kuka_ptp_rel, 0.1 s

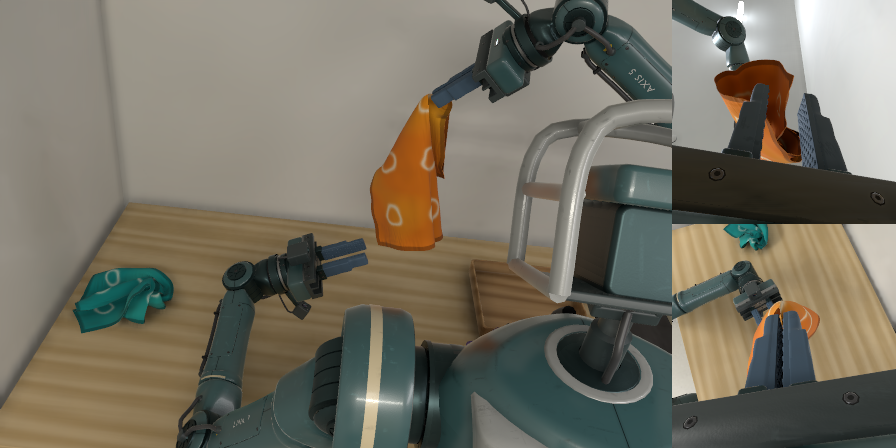R joints 120 5 -65 71 -75 79 -6, 431 138 1322, 26 66 -70, 97 -18 18, 2. L joints 14 35 -1 90 147 -80 93, 440 226 1026, 7 -92 39, 98 13 12, 25. Torso joints 361. Base. Camera -427 264 1675, 82 0 -57, 6 -99 8

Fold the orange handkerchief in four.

R: PTP_REL {A1 0.01, A2 -0.04, A3 -0.01, A4 -0.08, A5 0.00, A6 0.01, A7 -0.03}
R: GRIP(4.3)
L: PTP_REL {A1 0.60, A2 -1.18, A3 0.38, A4 -0.24, A5 -0.77, A6 -0.43, A7 0.41}
